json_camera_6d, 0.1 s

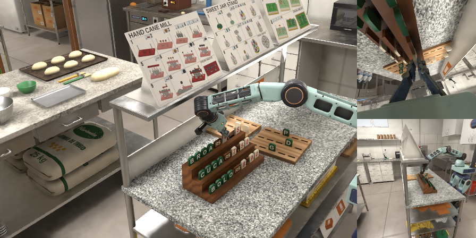R 211 63 1700, 42 40 81, -73 -38 56, 8. Base. Camera 1046, -4 -88 -48
{"arm": {"position": [0.211, 0.063, 1.700], "rotation": [-0.541, 0.830, -0.135, -0.731, -0.385, 0.564], "gripper": 0.008}, "base": [0.000, 0.000, 0.000]}

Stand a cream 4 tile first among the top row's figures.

{"arm": {"position": [0.211, 0.068, 1.703], "rotation": [-0.537, 0.832, -0.138, -0.731, -0.377, 0.568], "gripper": 0.000}, "base": [0.000, 0.000, 0.000]}
